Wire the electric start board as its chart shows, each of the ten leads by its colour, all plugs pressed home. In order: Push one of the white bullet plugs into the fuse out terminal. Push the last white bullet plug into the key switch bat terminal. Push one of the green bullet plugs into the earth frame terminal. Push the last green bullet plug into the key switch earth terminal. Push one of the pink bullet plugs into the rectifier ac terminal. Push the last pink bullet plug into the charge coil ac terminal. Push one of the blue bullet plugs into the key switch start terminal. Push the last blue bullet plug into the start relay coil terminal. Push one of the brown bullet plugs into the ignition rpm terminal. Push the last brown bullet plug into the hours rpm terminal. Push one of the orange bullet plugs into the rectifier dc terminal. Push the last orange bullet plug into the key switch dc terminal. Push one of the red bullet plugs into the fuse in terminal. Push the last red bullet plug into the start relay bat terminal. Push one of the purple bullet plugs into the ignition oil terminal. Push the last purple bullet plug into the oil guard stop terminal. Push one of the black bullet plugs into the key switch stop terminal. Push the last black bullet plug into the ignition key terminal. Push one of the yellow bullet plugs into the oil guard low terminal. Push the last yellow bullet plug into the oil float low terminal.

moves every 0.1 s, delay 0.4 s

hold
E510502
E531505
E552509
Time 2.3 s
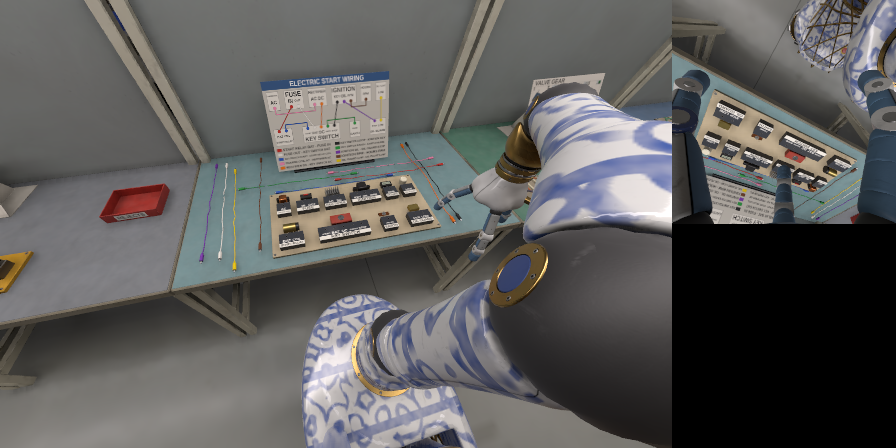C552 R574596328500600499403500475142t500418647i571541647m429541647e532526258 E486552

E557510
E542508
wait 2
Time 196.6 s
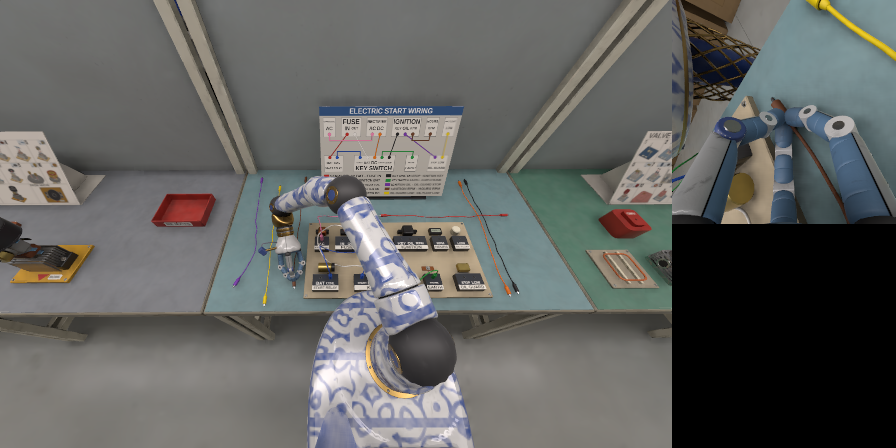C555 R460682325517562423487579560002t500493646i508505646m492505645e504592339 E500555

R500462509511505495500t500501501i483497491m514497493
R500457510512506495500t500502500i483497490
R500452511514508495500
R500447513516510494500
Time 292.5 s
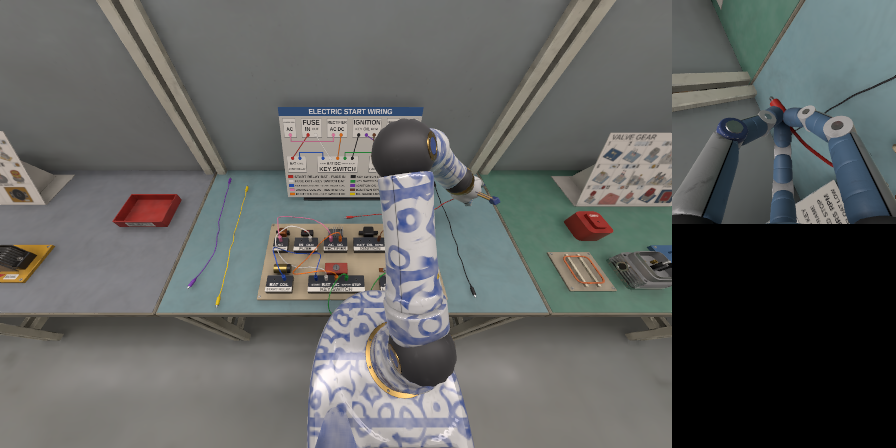C555 R611636386560568542427568496001t500491649i507504645m492503645e526541313 E500555

R440496492510513517500t500502502
R440499492510514518500e491492474
R440501492510514518500
R439501493509515518500
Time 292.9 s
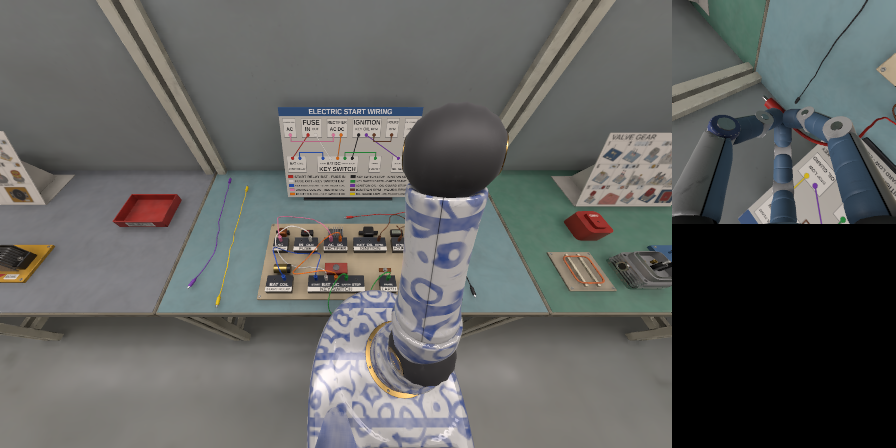C555 R587624382551574544414546523000t500491644i506503644m493503645e526531294 E500555

R440500493509515518500
R439500493508515519500
R437501492508515519500t500501501
R438501491507515519500
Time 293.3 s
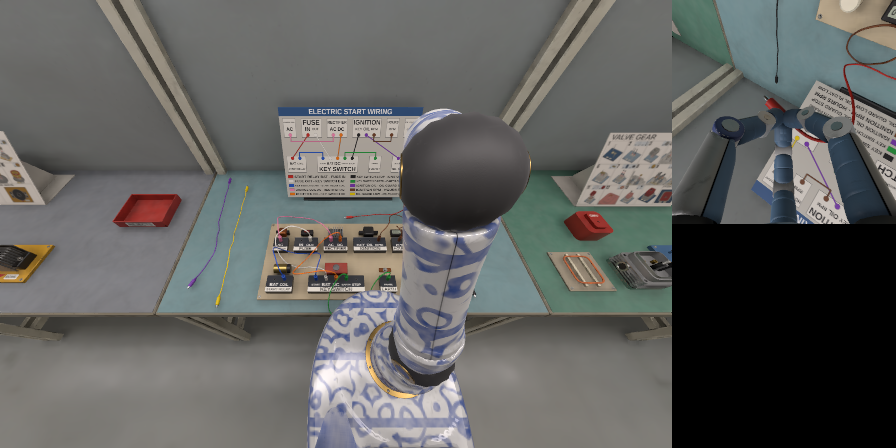C555 R564623379542578546412522543000t500492646i506504645m493504645e523528284 E500555

R438500490506515519500
R437500489506516519500
R437500487506516518500
R437501485505515518500
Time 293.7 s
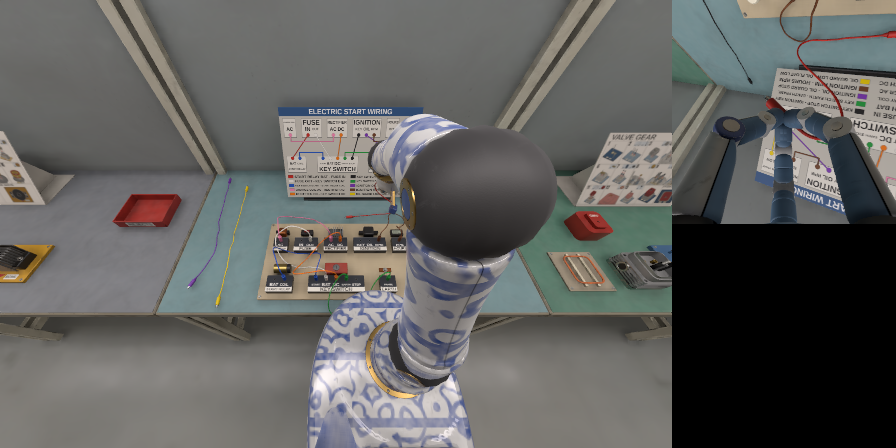C555 R538624376532582548422494562000t500492647i506504645m493504645e522527278 E500555

R439502484504514517500e485502493
R440505484503514517500e479503493
R441512484503513516500
R445521484503512516500
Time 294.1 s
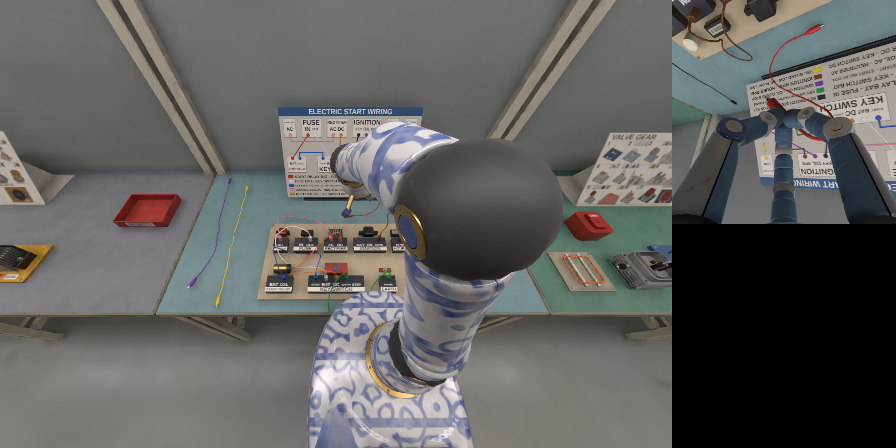C555 R511624370521584549443470576000t500492648i506504645m493504645e520526274 E500555

R451532485502512515500
R458540486501511514500
R465547489501510513500
R470550490501509511500
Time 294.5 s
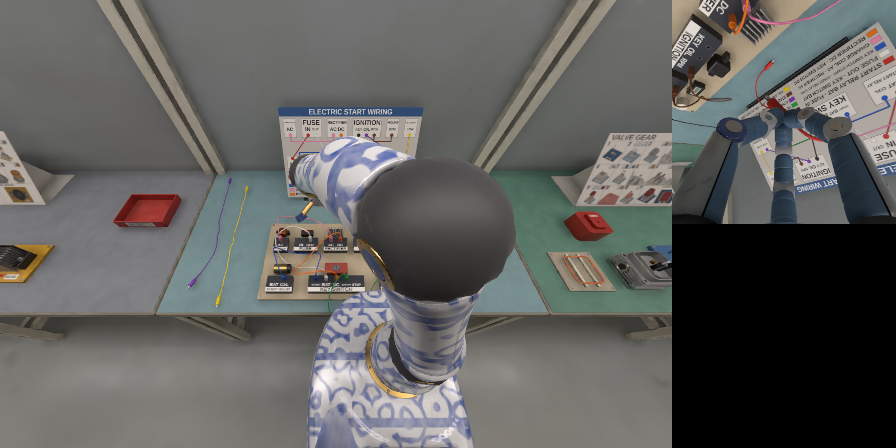C555 R486628363512585551468455583000t500492648i506504645m493504645e508529272 E500555

R477546493501507509500
R485538496500504506500
R493526498500502504500
R497515499
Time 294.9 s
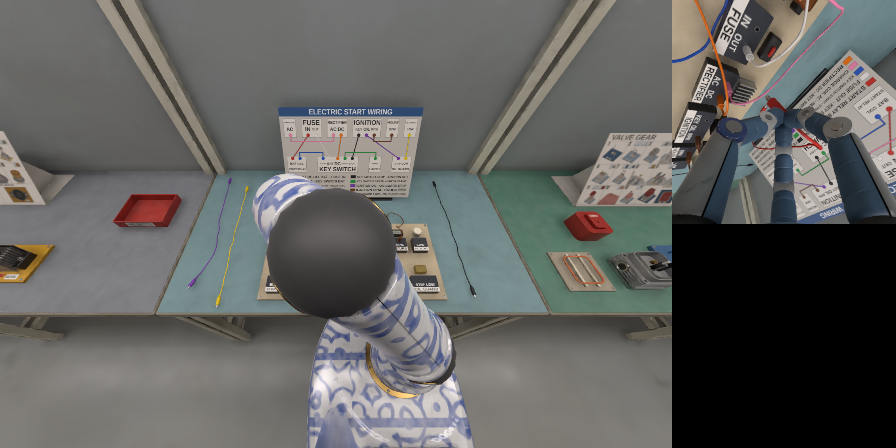C555 R469646358504586551491449586000t500492648i506504645m493504645e490538272 E500555

R500506499
hold
hold
hold
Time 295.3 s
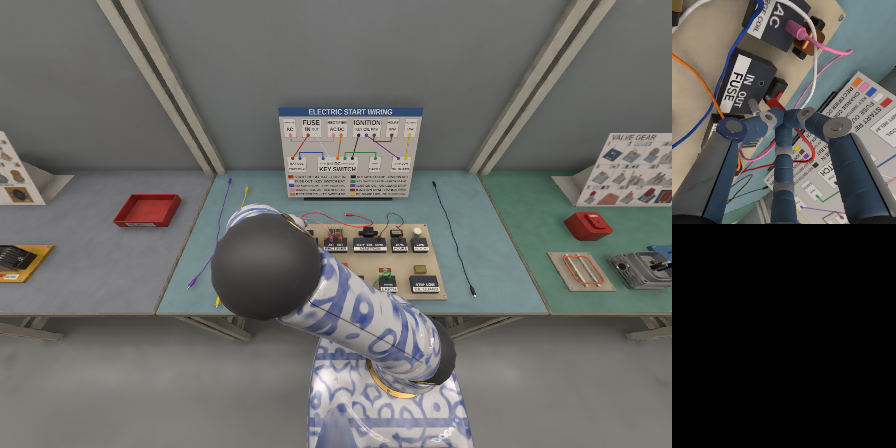C555 R463660356501586552500448586000t500492648i506504645m493504645e481545273 E500555

hold
R500504500501499500500
R500508500503499500500
R501512501504500500500
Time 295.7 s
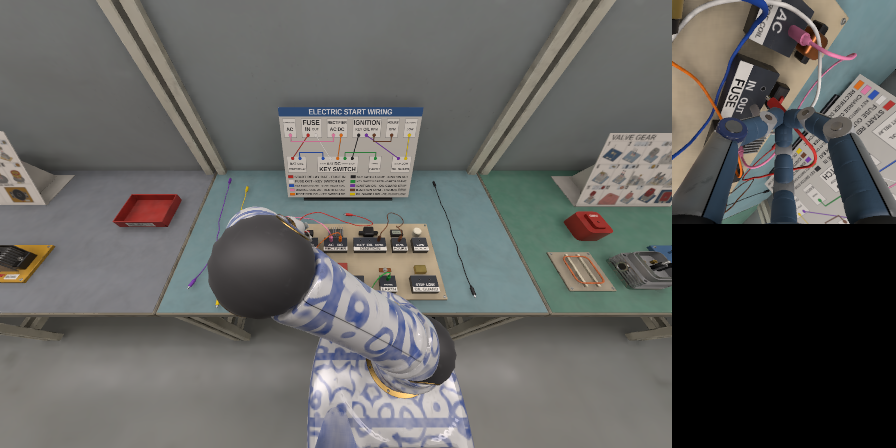C555 R463660356500586552500448586000t500492648i506504645m493504645e481545274 E500555

R501512501503500500500
R502509502502500500500
R503505503
R503504503
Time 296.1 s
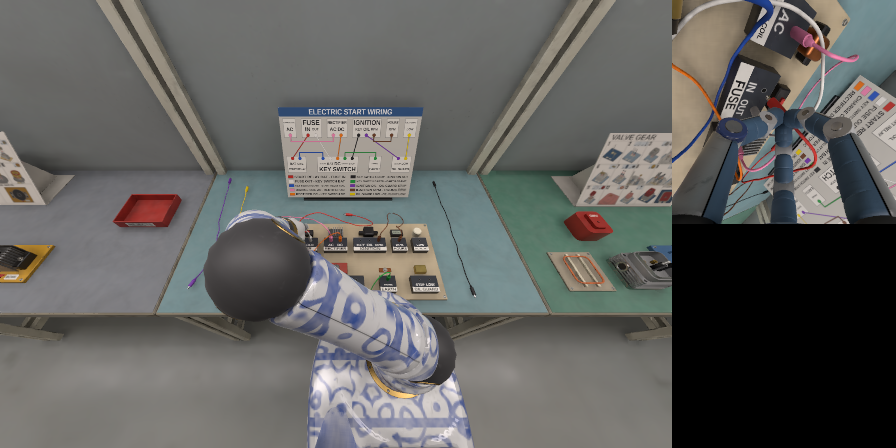C555 R463664356500584554500446584000t500492648i506504645m493504645e477548272 E500555

R503504503
R503504504
R503504504
R503504504
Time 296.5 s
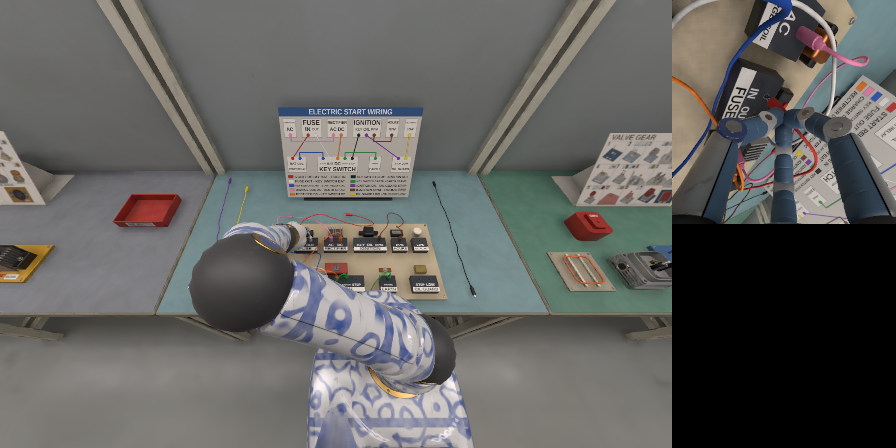C555 R464666357500583556500444583000t500492648i506504645m493504645e474551273 E500555

R503504503
R501504499499500500500
R500503495497500500500t500500499
R499502492496500500500t500499498
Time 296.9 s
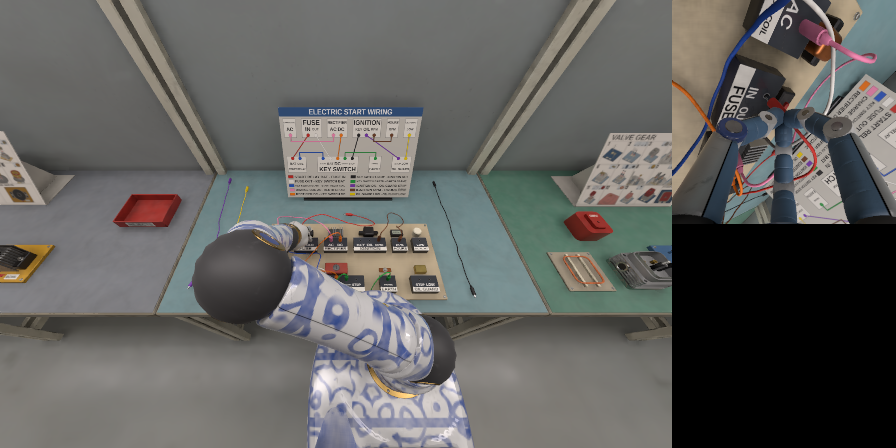C555 R465668359500583556500444583000t500492648i506504645m493504645e474552275 E500555

R499502492496500500500i489494493m511494493
R499502494
Rt500500501m512495493
hold
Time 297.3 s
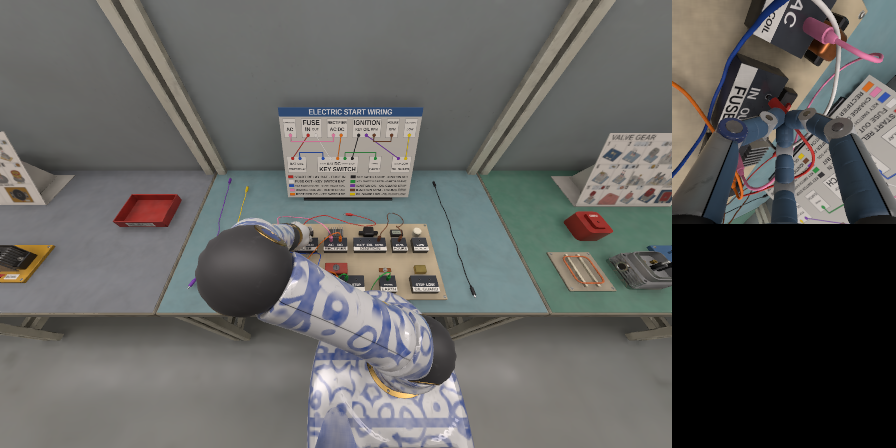C555 R466669358500584554500446584001t500492647i506506645m492505645e475551276 E500555

hold
hold
hold
hold
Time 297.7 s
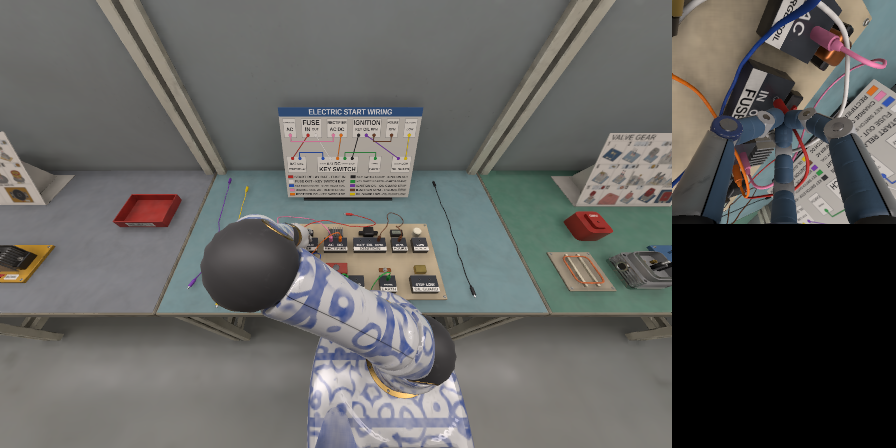C555 R465669357500585552500448585001t500491646i506505645m492504645e476550276 E500555

hold
hold
R500505499
R499508499
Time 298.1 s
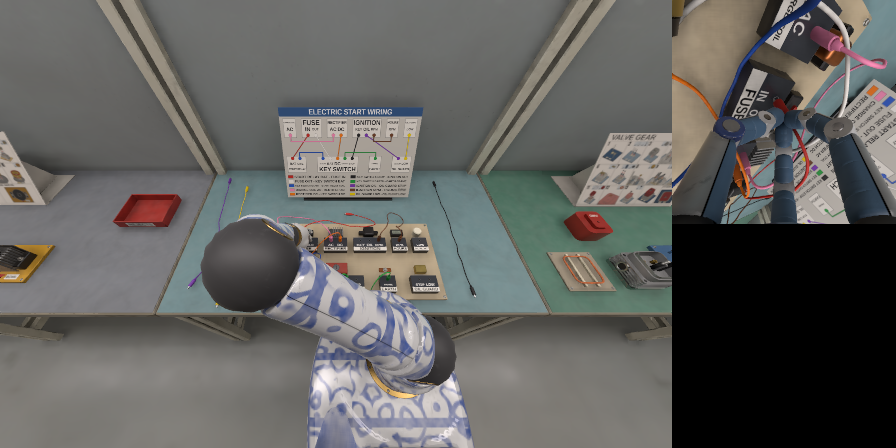C555 R465669357500585552500448585001t500491647i506505645m492504645e476550276 E500555

R499509499
R500510499
R500509499
R500508499
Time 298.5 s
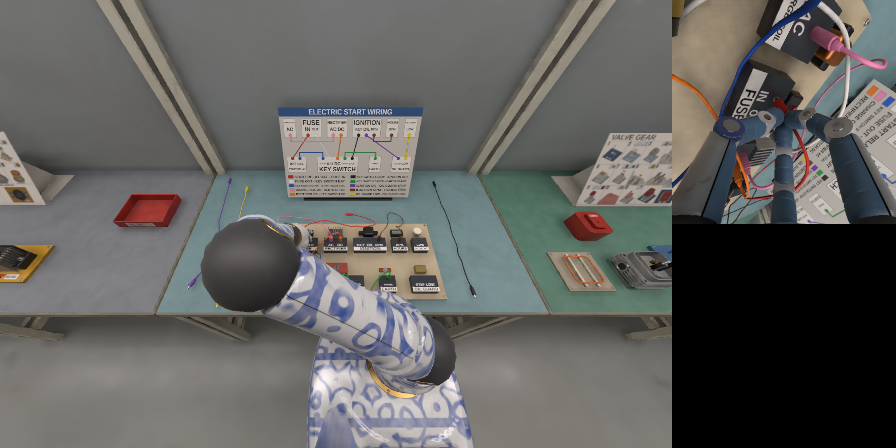C555 R465670357500585552500448585002t500491647i506506645m492505645e475551276 E500555

R500508500
Rm510494495
R501504501
R501501502i490493494
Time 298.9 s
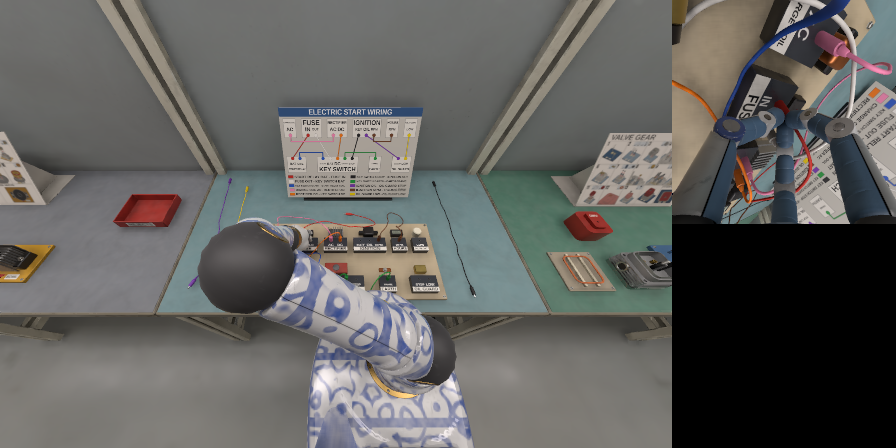C555 R465671356500585553500447585003t500492647i507508645m492507645e474552276 E500555

R501497503
R501495502
hold
R500497500
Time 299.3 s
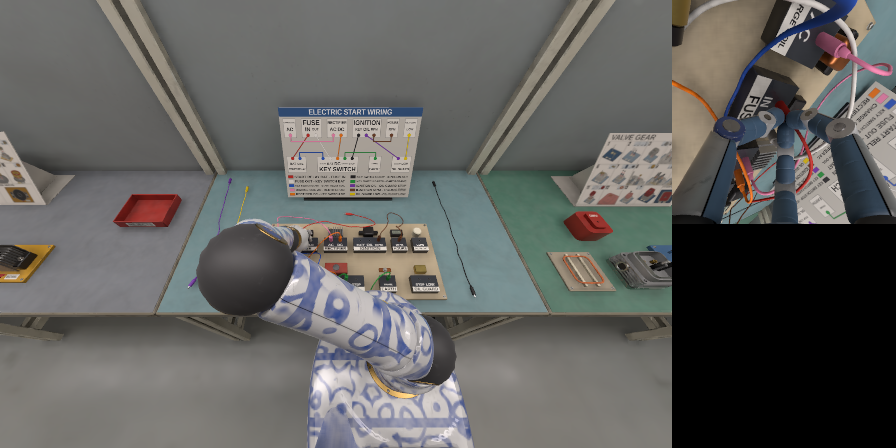C555 R465671356500585552500448585002t500492647i507506645m492506645e475552276 E500555

R500498500i490496494m509497495
hold
Ri506503500m494504500
Ri508505499m492505499
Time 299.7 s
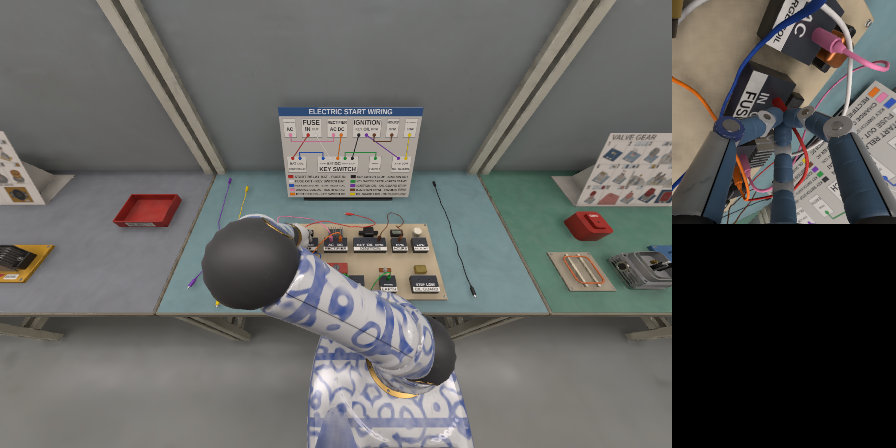C555 R465670357500586552499448586000t500491647i507503645m493503645e476551277 E500555

hold
Ri505503501m496503501
Ri500501503m500501503
Ri498500503
hold
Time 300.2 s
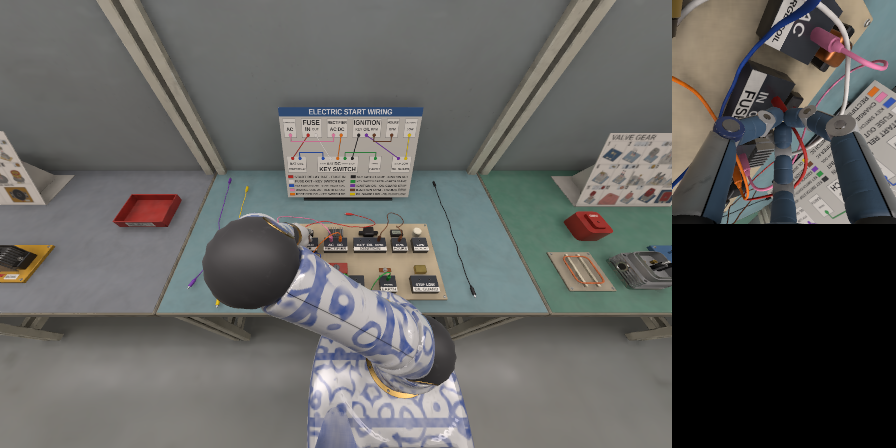C555 R465669357500586552500448586008t500491647i513506643m488506644e476550277 E500555

Ri498499500
Rm501500500
hold
hold
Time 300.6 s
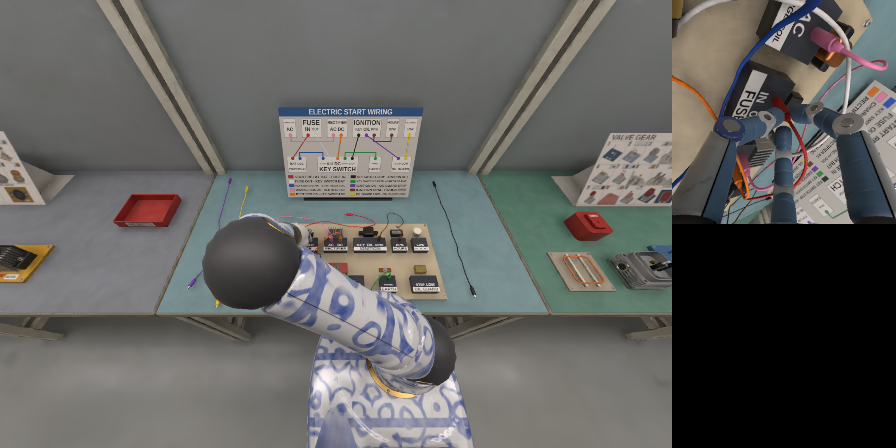C555 R465669357500586552500448586009t500491647i513507647m488507646e476550277 E500555

R500497499
R500492497
R502484495
R506479496499501501500
R519484507494506503500
R533491520487511505500
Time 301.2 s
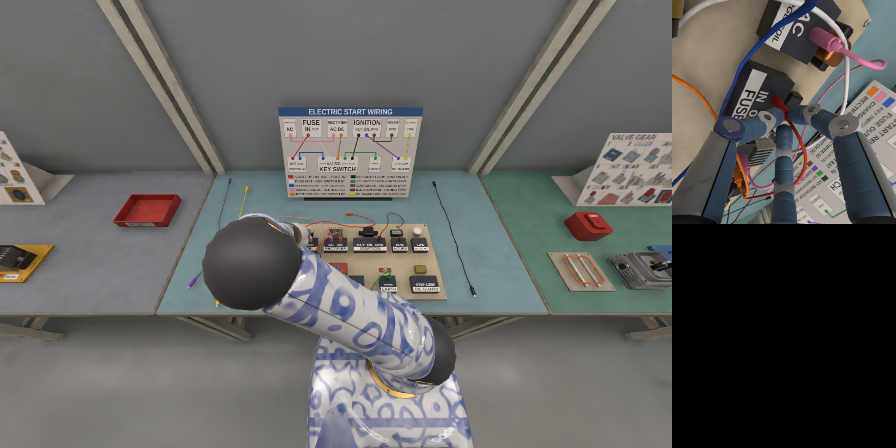C555 R465668356500586552500448586008t500491647i512507646m489507646e477549276 E500555

R539499528482517507500
R538502528479522509500
R535504527479525513500
R533505526480526516500e543508547
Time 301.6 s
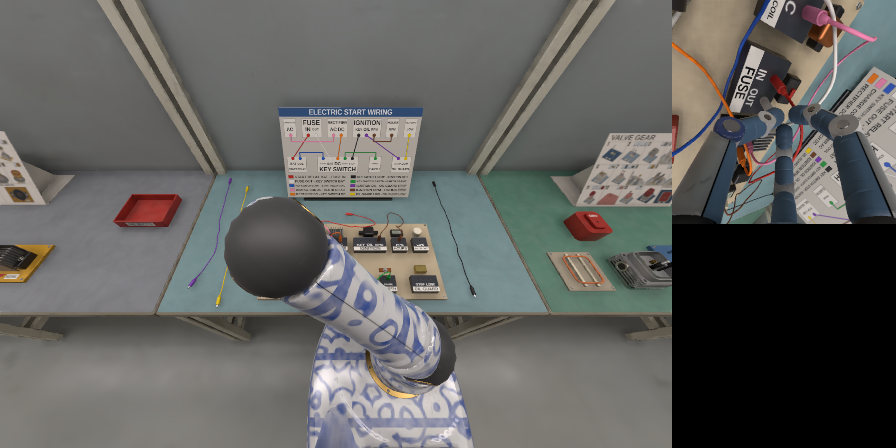C555 R473662359501590544509456590008t500492647i512507646m489507646e489541284 E500555

R533505525482527519500
R532506523485526521500
R533506523486526523500
R532507522486526523500
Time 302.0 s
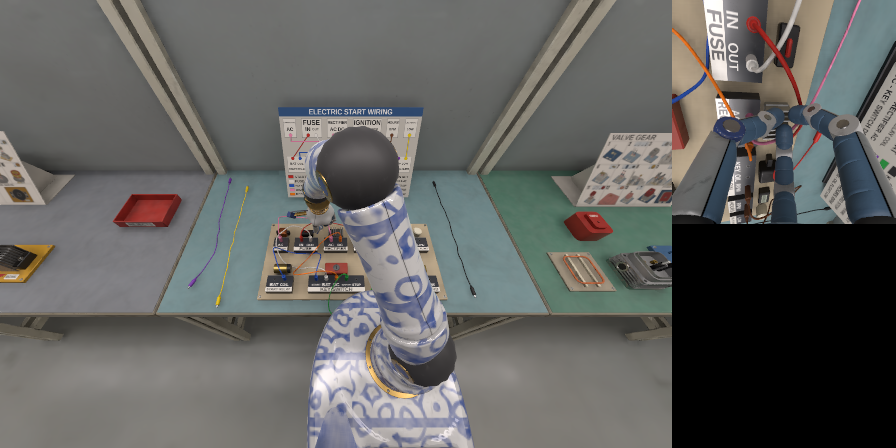C555 R487663369495599516546488588008t500492647i512507646m489507646e508542307 E500555

R532507522485526524500
R532507521485524524500
R534508523484523525500
R534509523483522524500
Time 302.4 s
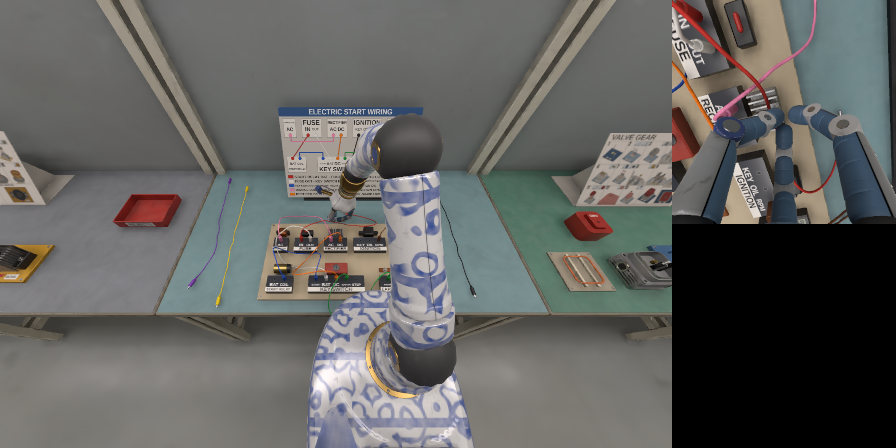C555 R500666378468595502574524563008t500492647i512507646m489507646e527548321 E500555

R535512524483520523500
R535516524484517522500
R527522518488511516500
R515525510494505508500
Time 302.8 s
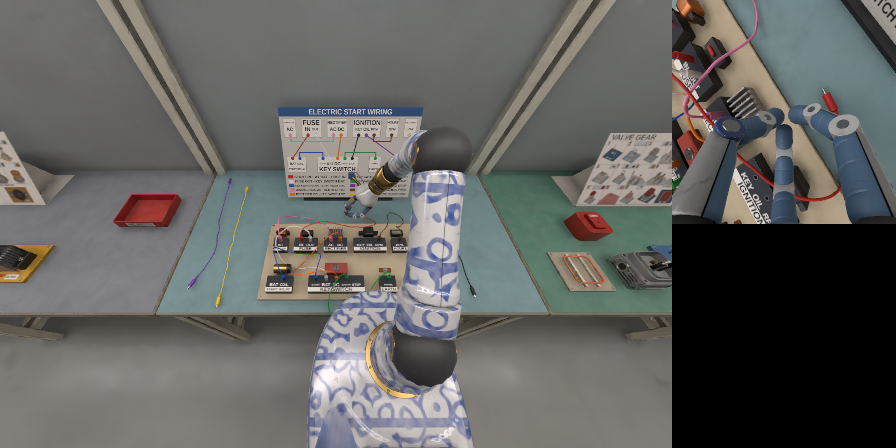C555 R512668388438578497575561527008t500492647i512507646m489507646e546562332 E500555

R505521504
R502513501
R501506500500501500500
hold
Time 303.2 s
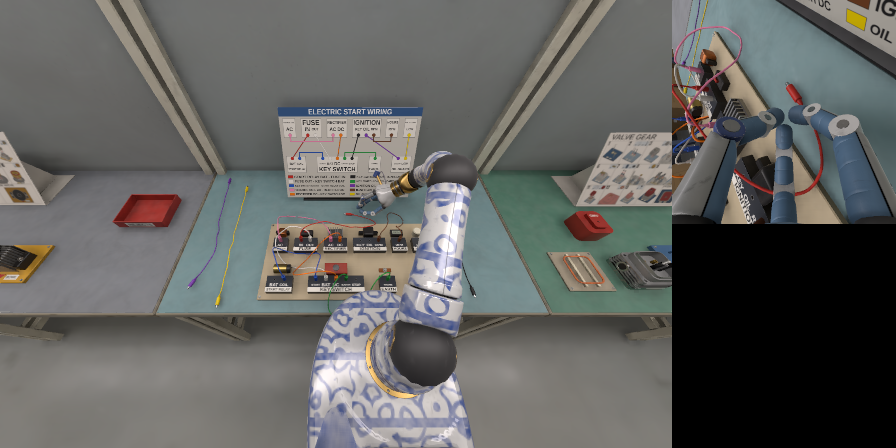C555 R523675396421562496562579503008t500492647i512507646m489507646e559582339 E500555

hold
hold
R497501499500501500500
R494502499500502500500
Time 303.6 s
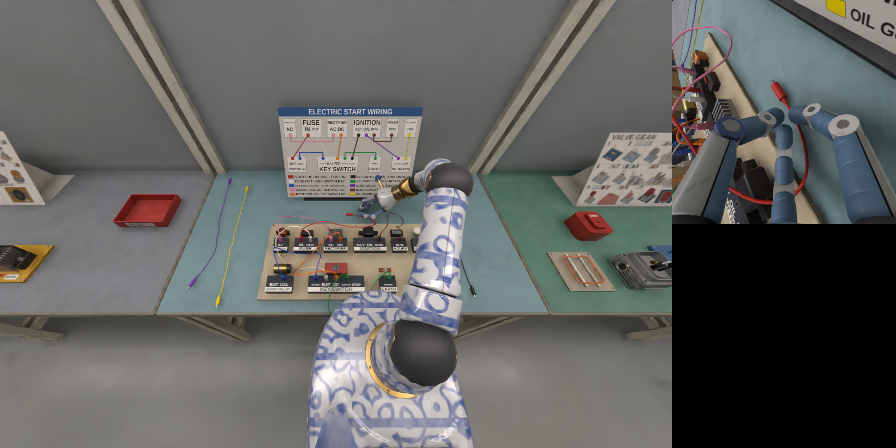C555 R524679396421561497561579502008t500492647i512507646m489507646e560585340 E500555

R489503499500505500500
R485504499501508499500
R483506498501509499500
R484508497500507500500
R488509499500504500500
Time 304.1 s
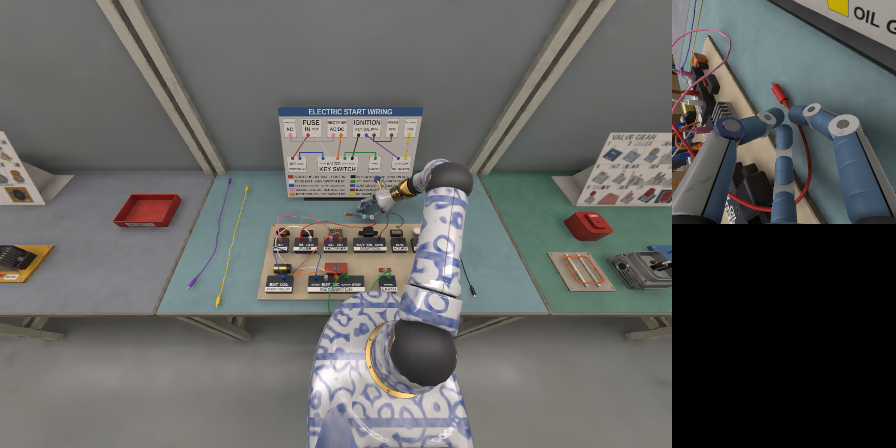C555 R521680396421561500561579500008t500492647i512507646m489507646e559584340 E500555

R493508500500502500500
R497506500
R499505499i500502501m499502501
R499505500t500501499i500504502m498504502
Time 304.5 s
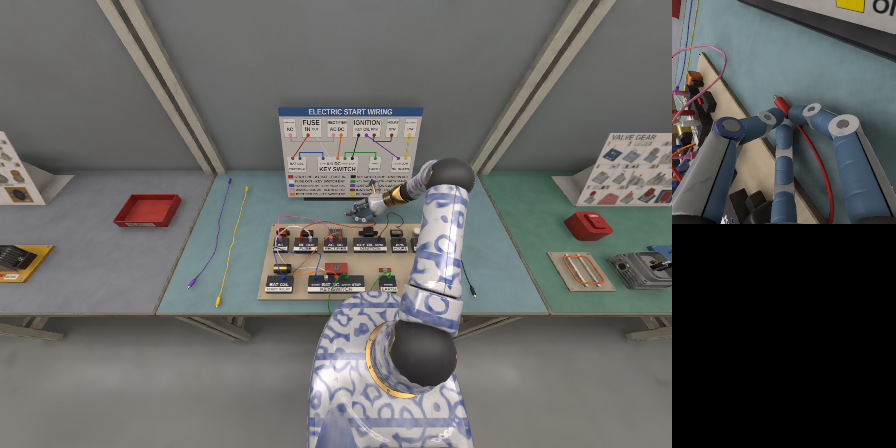C555 R515683396422562508561579494008t500492647i512507646m489507646e558581340 E500555

Rt500503498i501507503m497507503
Rt500504498i501510504m496511504
Rt500505498i502513504m496513505
Rt500505498i491502498m509503499
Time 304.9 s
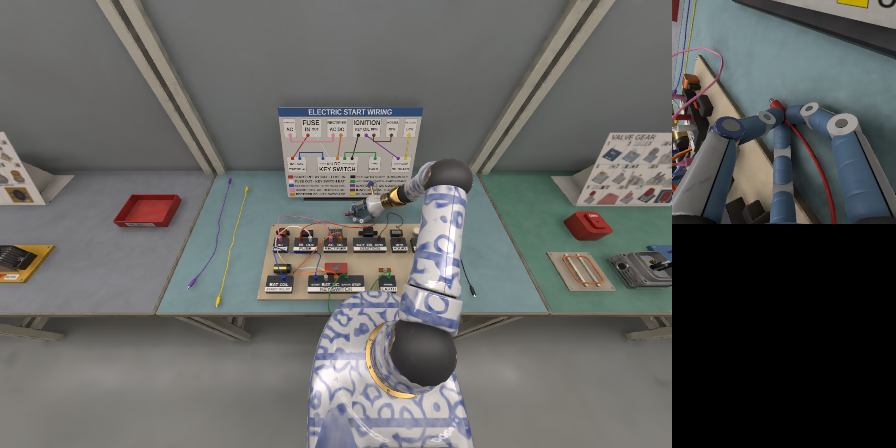C555 R514684396422562509561579494006t500491647i511504646m489504645e558582340 E500555

Rt500504499i483495490m518495489
Rt500502500
Rt500502500i486497492m514497491
Rt500502500
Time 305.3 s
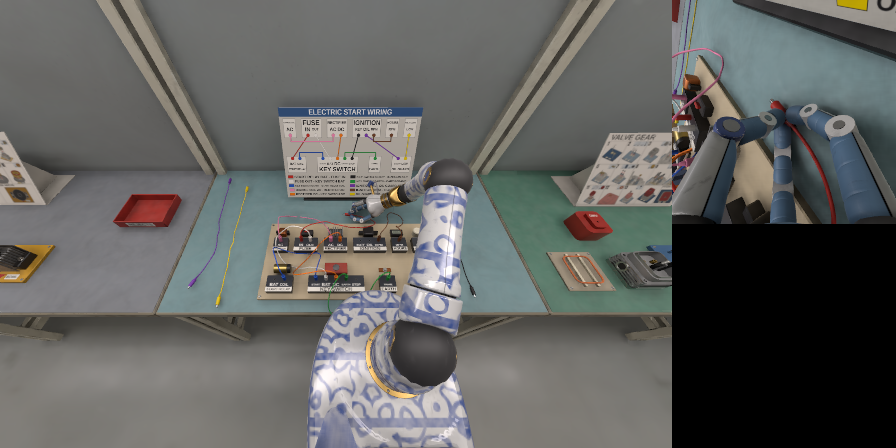C555 R514684396422561509561579494004t500493646i510505647m489505647e558582340 E500555

Ri487498493m514498493
Rt500501499
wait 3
R498500499
R498495499
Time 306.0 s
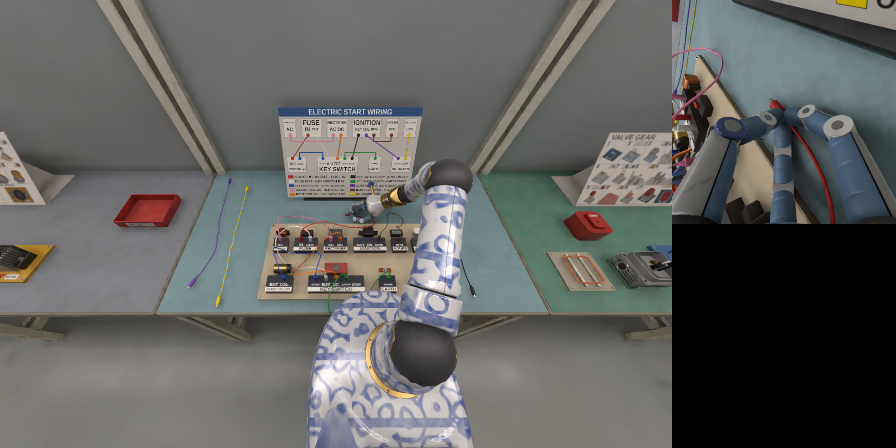C555 R514684396422561509561579494001t500492646i508503645m492503645e558582340 E500555

R498486499t500501501
R499474499
R498463497502499498500
R495454494504498496500m514497492
R491446490506496493500t500500499
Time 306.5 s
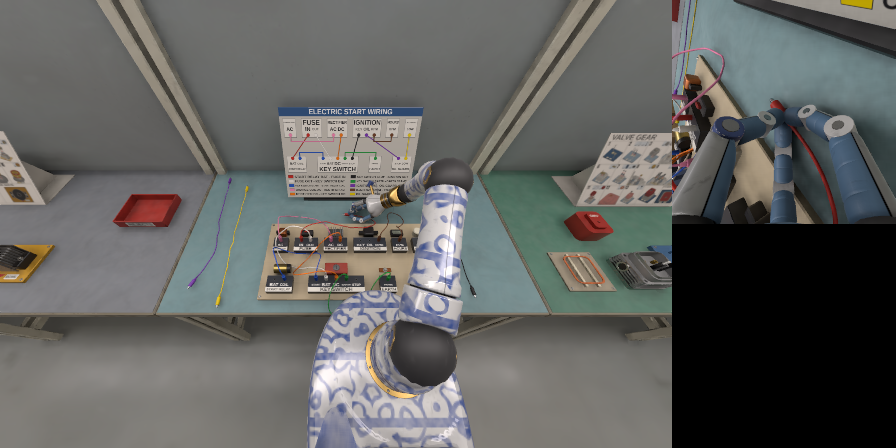C555 R514682395422562509561579493002t500492647i508504645m492504645e558579339 E500555

R488443488508495491500
R486441487510494489500
R485440486511493487500
R482443482511492485500
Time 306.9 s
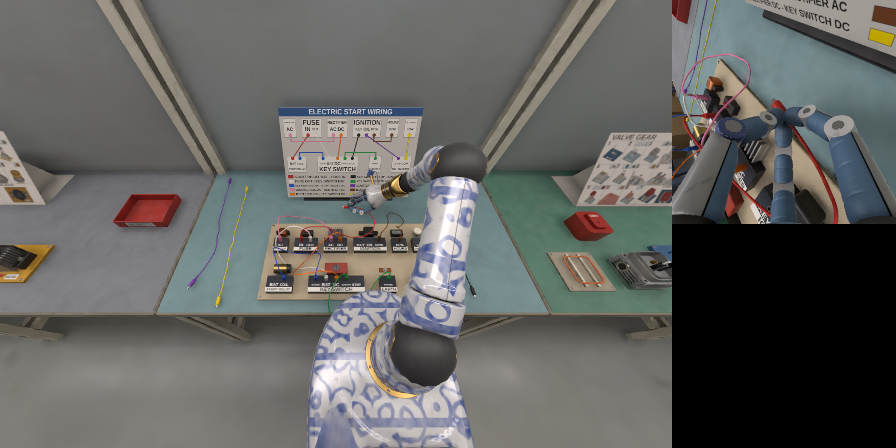C555 R512663393425566510566575500002t500492647i509504645m492504645e553562331 E500555

R477449476511492484500
R470458470512491483500t500501500
R464468464512490482500
R460480461511489481500t500501501
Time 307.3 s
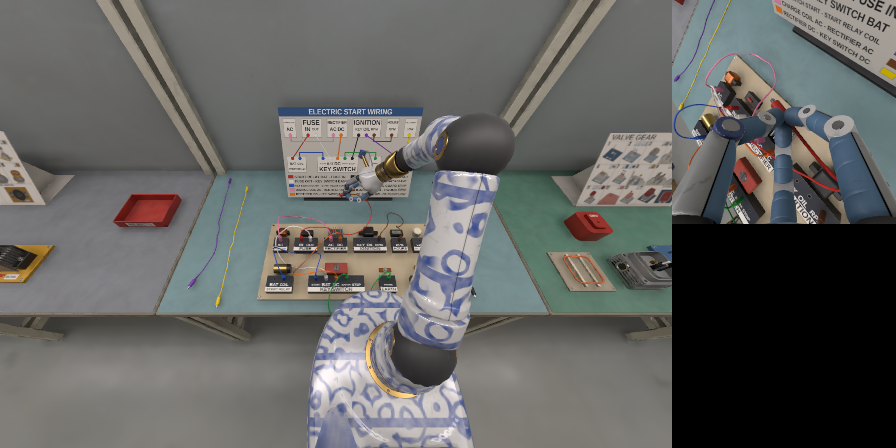C555 R506639387438577516578560517002t500492646i509504645m492504645e543541313 E500555

R458490458510489481500
R457496458510489480500
R457498457509488480500
R456499456508488480500
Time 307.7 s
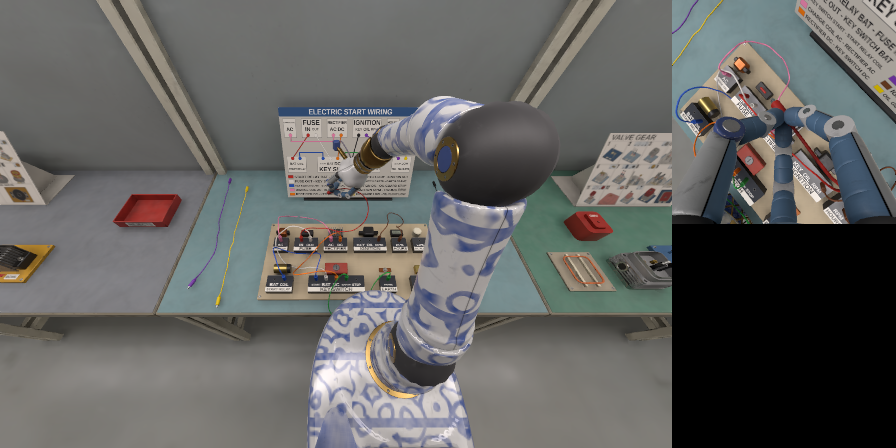C555 R492626372457587523587533537002t500492647i509504645m492504645e533528290 E500555

R457500457507489480500
R457501457507489480500
R458503457506489480500t500500499
R459510457505490480500t500500497
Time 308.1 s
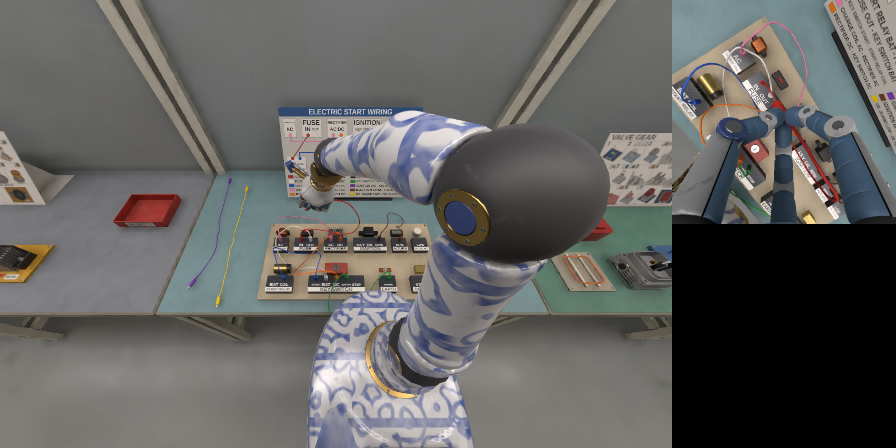C555 R475625354479593530584502555002t500492648i509504645m492504645e528526277 E500555

R461518459504490481500t500500496
R466531464503491482500t500501497i487497493
R472542469502492483500t500501500
R477551475502492485500t500501502
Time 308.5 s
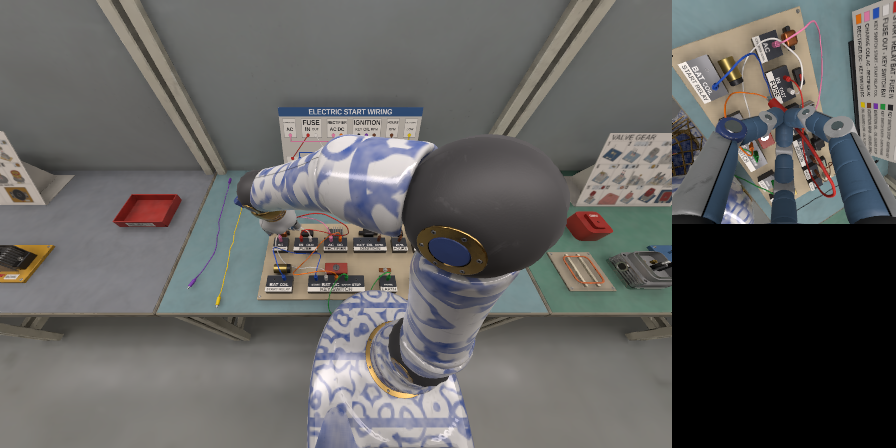C555 R455628333503592539568469567000t500491646i507504645m493504644e518527277 E500555

R483553482501493487500
R489547487501495491500
R493538492500497495500t500502500
R497524496500498498500t500503500
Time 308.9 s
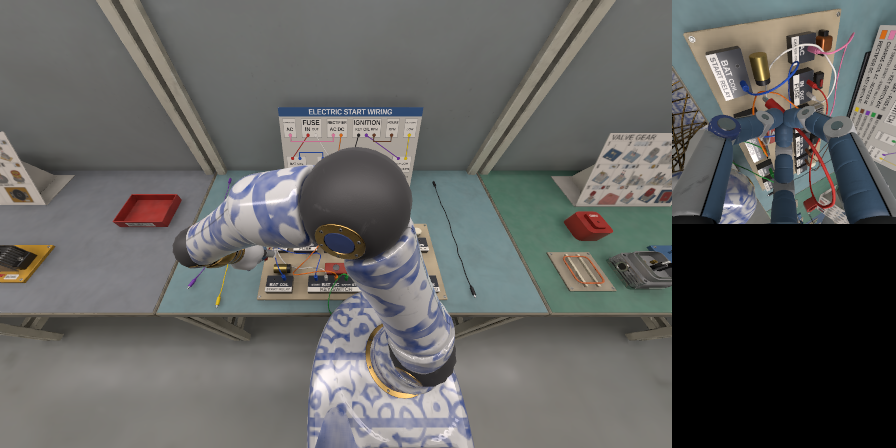C555 R445643322519588543551454572000t500491646i507503645m493504644e496537284 E500555

R499513499
R500505500t500503499
Rt500503498
hold
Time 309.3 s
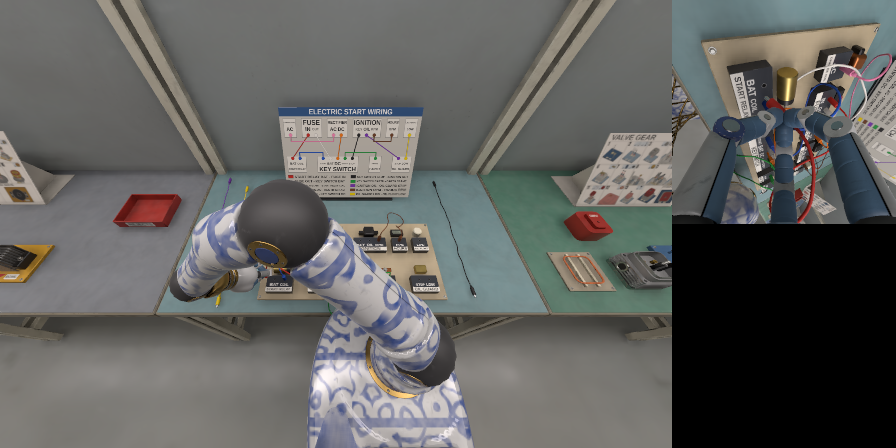C555 R442660318526586545543448574000t500492647i507504645m493504644e483547286 E500555

hold
hold
R500504501502500499500
R501508502504500498500
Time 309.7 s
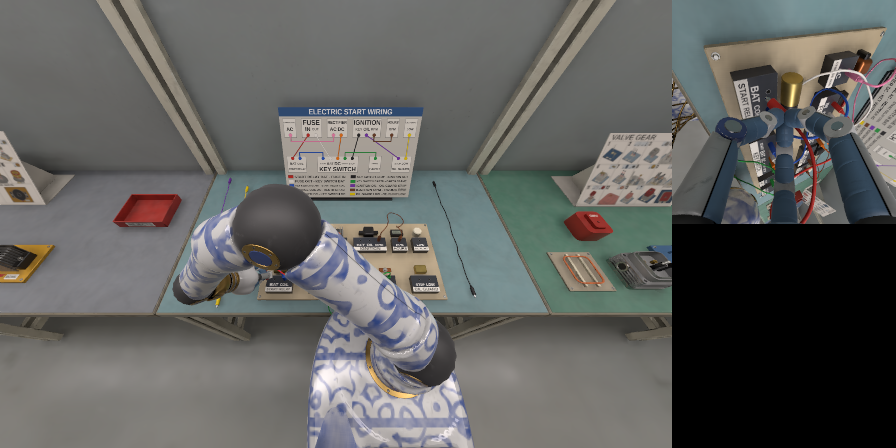C555 R442661318525586545543449574000t500492647i507504645m493505645e482548286 E500555

R501510503505500497500
R502509504505499497500
R503507503
R503504501501500499500
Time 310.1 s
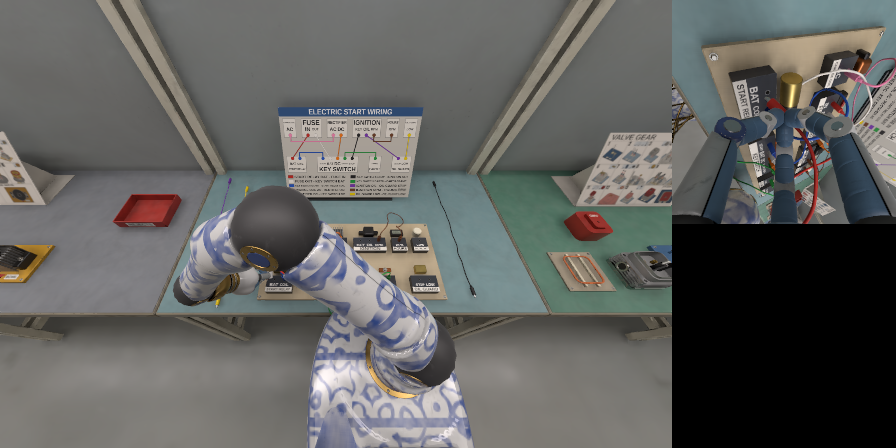C555 R442663318527584547542446573000t500492647i507504645m493505645e480549286 E500555

R504504501
R505504502
R505504502
R505504502
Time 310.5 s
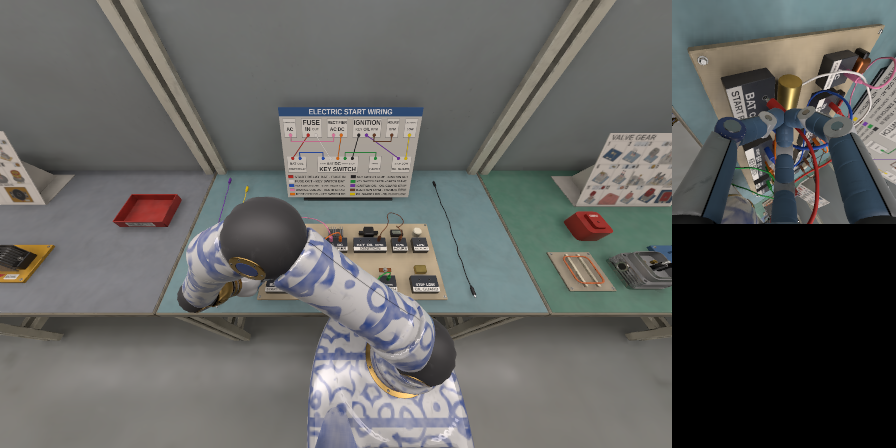C555 R443666320529581551540441571000t500492647i507504645m493505645e477552285 E500555

R505504502
R504504501
R501503498498500501500
R498501495496500503500
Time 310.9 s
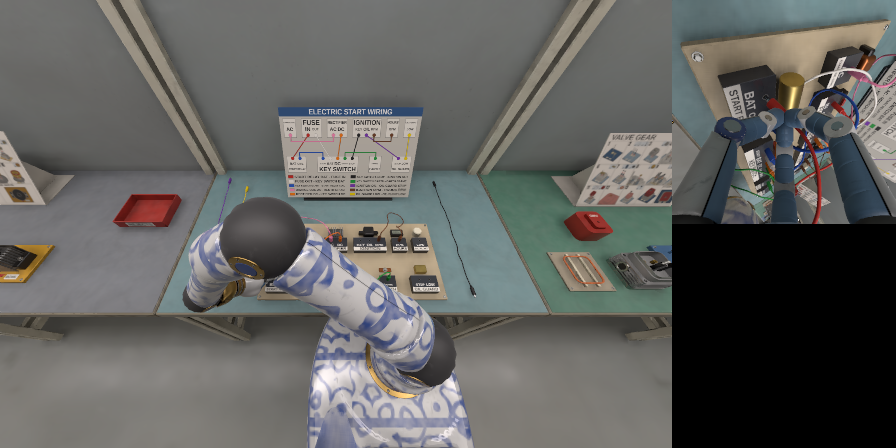C555 R445668320529581551540441571000t500492647i507504645m493505645e477552286 E500555

R497501494495500503500t500499500
R497501494495500503500
R497501496
hold
